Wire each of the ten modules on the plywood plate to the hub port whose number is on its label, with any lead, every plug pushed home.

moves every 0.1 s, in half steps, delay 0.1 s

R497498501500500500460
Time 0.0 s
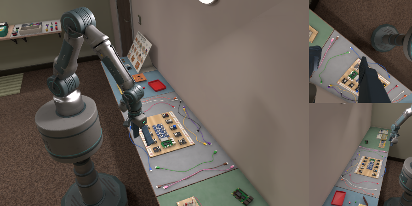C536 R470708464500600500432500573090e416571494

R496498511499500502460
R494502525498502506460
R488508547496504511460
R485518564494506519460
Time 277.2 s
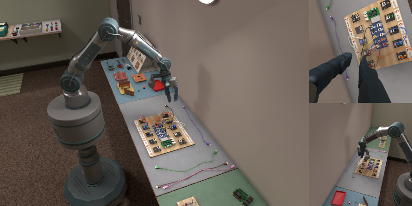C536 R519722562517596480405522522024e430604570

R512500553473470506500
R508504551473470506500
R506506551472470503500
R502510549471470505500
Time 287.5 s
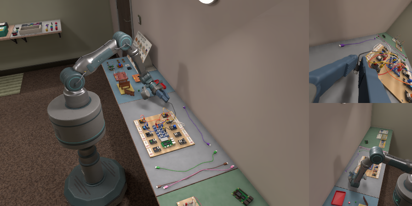C536 R515749602564540435436480425009e439640620

R477392494500512500500
R470386494500514500500
R460392493500516500500
R439418494498524499500
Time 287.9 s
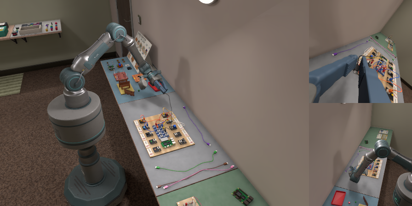C536 R510728601559540430431480431009e431624616

R422456495498530499500
R422516499498528499500
R435566504500524500500
R449602506500518500500
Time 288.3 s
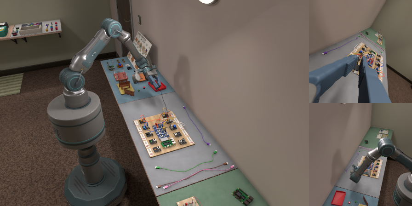C536 R496723600546540421420480444009e425617617

R460608507500514500500
R466600506500512500500
R473590506500510500500
R481574506500508500500
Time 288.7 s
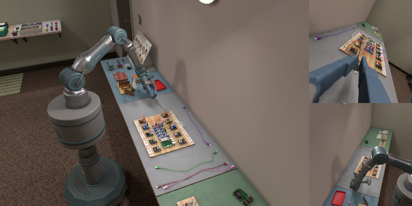C536 R489744602538540416414480452009e430633626

R486560504500506500500
R491542501502506501500
R494528500502504501500
R498512499
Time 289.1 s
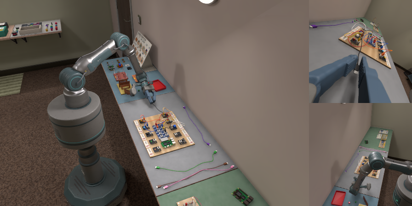C536 R486755603534539414412480456009e433644630

hold
hold
hold
R497510501
R497524503
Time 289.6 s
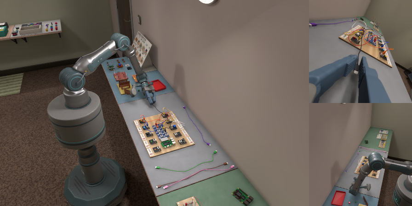C536 R486757603533540415412480456009e434646630

R495528503
R497520503
R497510501
R497504501500500500516
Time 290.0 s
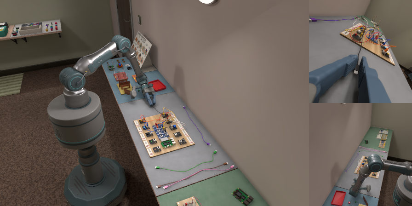C536 R486761604533540414412480456009e434650632

hold
R498498499
hold
hold
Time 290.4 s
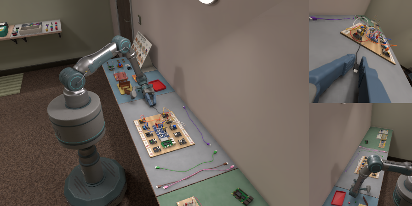C536 R486762604533539414412480457021e434651632

hold
hold
R501494498
R500486500
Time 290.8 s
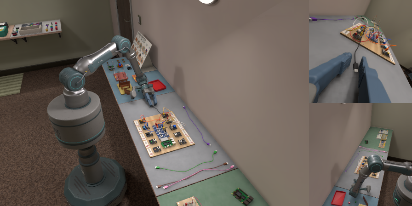C536 R486762604533540414412480457025e434651632

R494474504
R487466508
R487472506
hold
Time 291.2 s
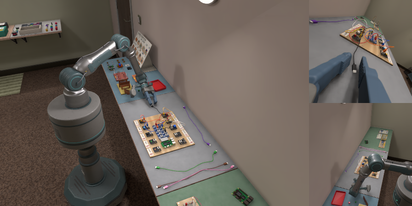C536 R485758605533540415412480456026e433647632

hold
hold
hold
R496490499501506498496
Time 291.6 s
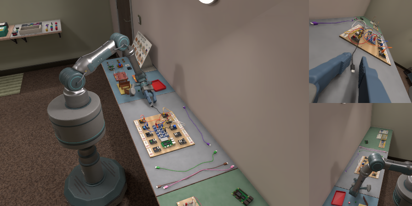C536 R484757605533540414412480456026e432646632

R495484496503514499500
R491478495502522501500
R486478491500528500500
R480478489500534500500
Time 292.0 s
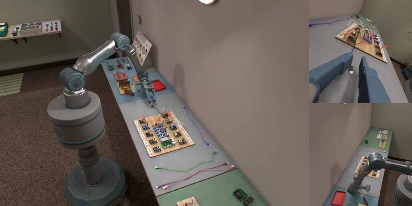C536 R483754605524541412408480466022e433645631

R477478486501538498500
R475478485503540499500
R473482485501540498500
R473484485500540500500
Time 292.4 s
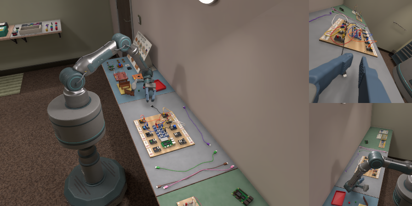C536 R479750602501541409402481491022e436645628

R475486485500540500500
R477484486502540501500
R477486488502542501500
R479488489500542500500
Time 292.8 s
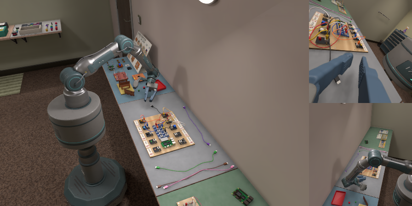C536 R474747600476542412403481517022e440646622

R480490491501540498500
R482490492501540498500
R484488492500540500500
R485492493500540500500
